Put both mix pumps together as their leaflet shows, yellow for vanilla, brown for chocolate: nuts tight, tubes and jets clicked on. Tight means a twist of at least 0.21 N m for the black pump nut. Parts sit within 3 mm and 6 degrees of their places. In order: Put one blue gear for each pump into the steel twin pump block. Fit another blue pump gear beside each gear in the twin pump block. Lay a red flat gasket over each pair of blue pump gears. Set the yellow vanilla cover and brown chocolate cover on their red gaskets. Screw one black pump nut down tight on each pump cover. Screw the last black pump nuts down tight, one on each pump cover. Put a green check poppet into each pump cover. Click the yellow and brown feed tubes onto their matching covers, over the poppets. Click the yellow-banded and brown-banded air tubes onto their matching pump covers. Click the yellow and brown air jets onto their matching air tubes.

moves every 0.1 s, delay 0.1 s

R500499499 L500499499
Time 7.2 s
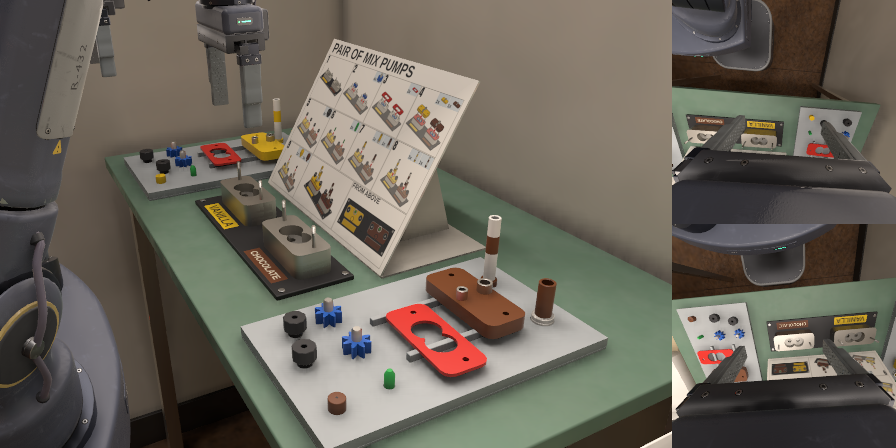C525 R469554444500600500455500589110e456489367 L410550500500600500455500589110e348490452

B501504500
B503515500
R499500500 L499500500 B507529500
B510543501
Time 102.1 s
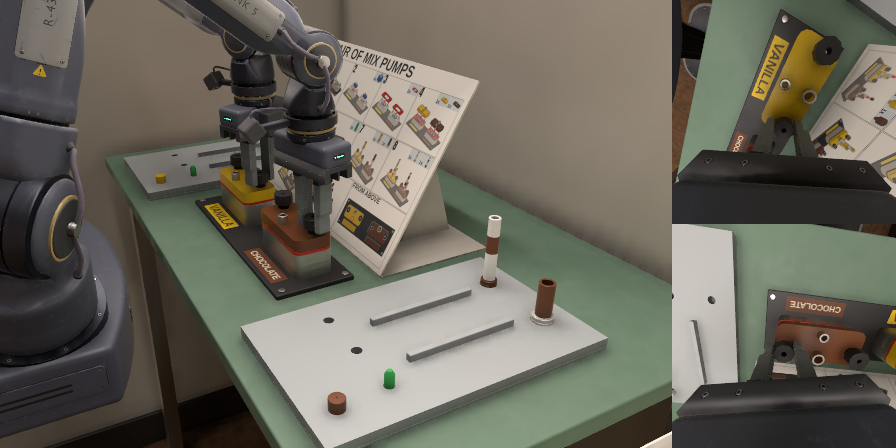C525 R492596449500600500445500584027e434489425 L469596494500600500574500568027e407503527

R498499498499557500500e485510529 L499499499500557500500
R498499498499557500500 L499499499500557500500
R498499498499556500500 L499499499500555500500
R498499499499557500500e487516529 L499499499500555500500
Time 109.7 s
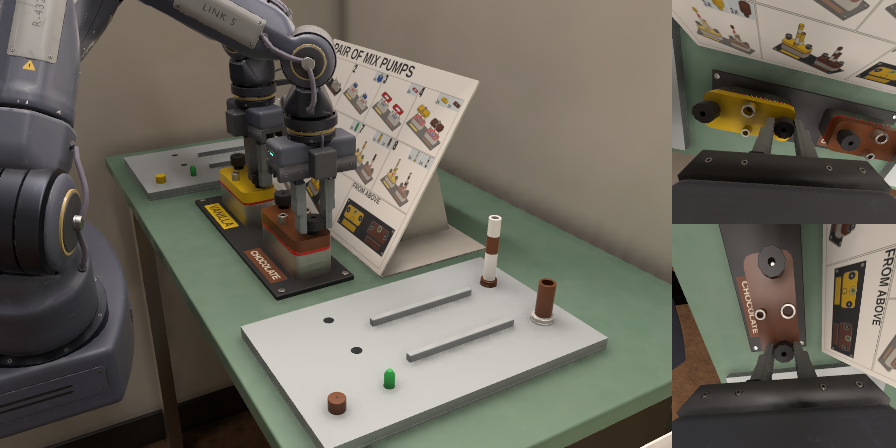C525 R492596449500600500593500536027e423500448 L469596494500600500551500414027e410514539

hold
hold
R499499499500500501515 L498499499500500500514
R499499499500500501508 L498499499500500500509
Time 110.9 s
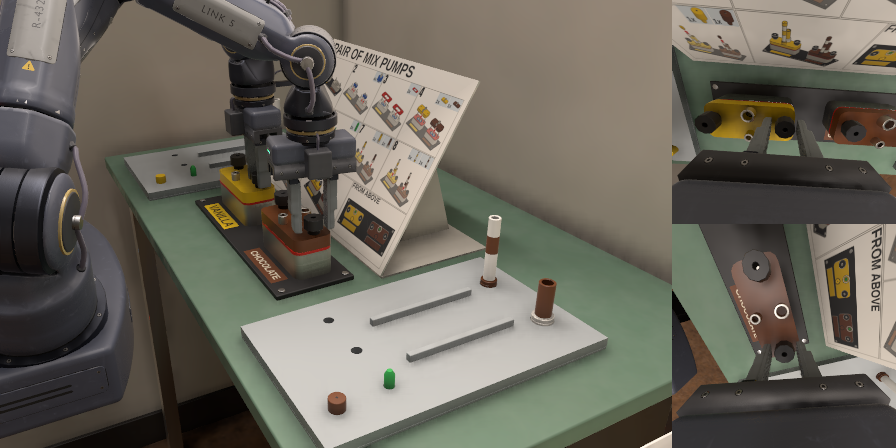C525 R492596449500600500594500533035e422501450 L469596494500600500549500413035e410515540

R500499499500450500500 L499499499500450500500
R499499499500445500500 L499499499500445500500e498489489
R499499499500445500500 L499499499500445500500
R499500500500445501500e514489477 L499499499500445500500
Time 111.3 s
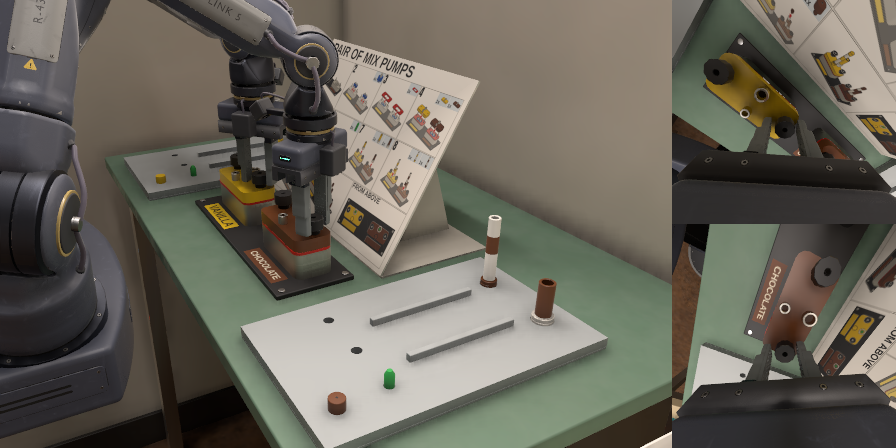C525 R492596449500600499547501588035e426495440 L469596494500600500595500468035e409510536

R500499500500444501500 L500499499500444500500
R500499499501444500500 L500499499500444500500
R500499499501444500500e514493476 L499499500500444500500
R499499499500444500500 L499499499500444500500
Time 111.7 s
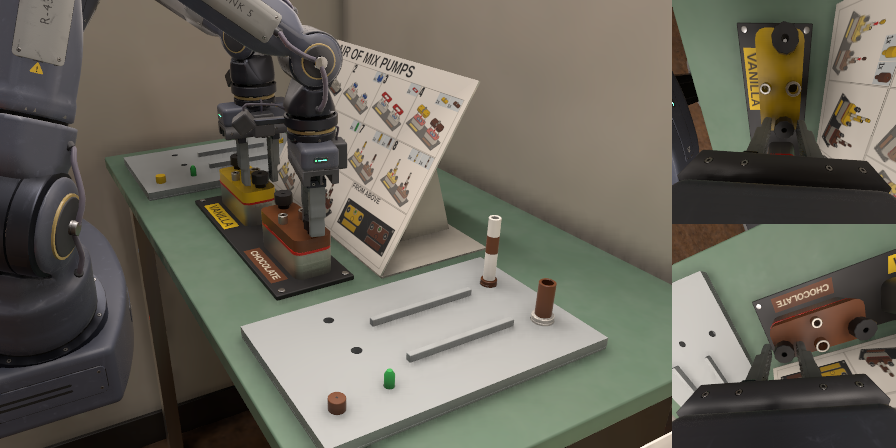C525 R492596449500600500467500595035e432490429 L469596494500600500588500547035e408505530

R499499500500444500500 L499500500500443500500
R499499500500445500500 L500499499500444500500e500493489
R499500499500444500500 L499499499500444500500
R499500499500444500500e513499484 L499499500500444500500
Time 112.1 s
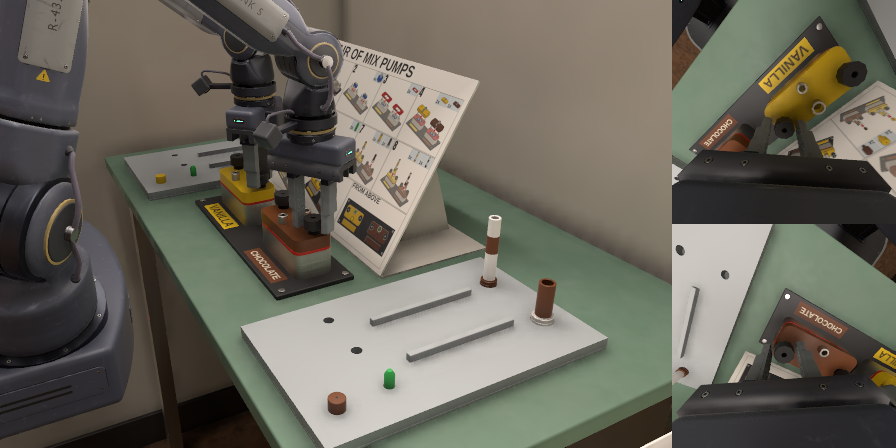C525 R492596449500600499409500541035e438488420 L469596493500600500525500597035e407501524

R499499499500444500500 L499499500500443500500
R499499500500445501500 L499500500500445500500
R499499500501444501500 L499500499500445500500
R499499500501444500500e510501488 L499499499500444500500
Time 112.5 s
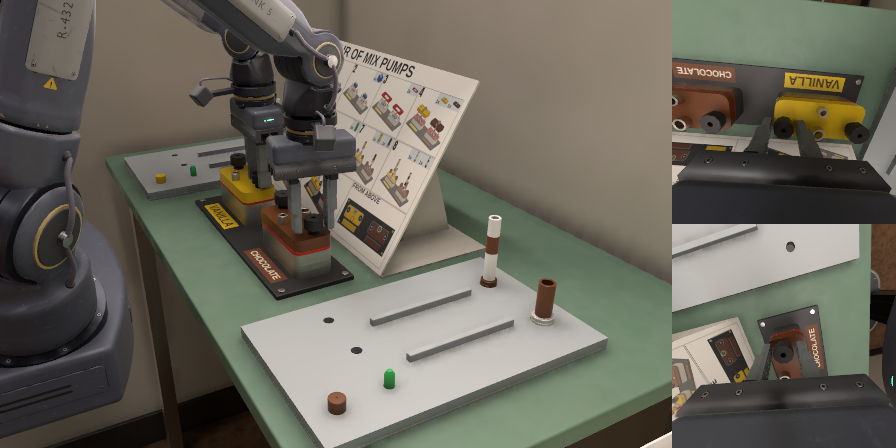C525 R492596449499600499409499460035e443488412 L469596494500600500445500584035e406497519

R499499499500445500500 L499499499500445500500
R499500500500444500500 L499499500500444500500
R500500499501445500500 L499499500500445500500e500497489
R499499499501448500500 L499499500500448500500
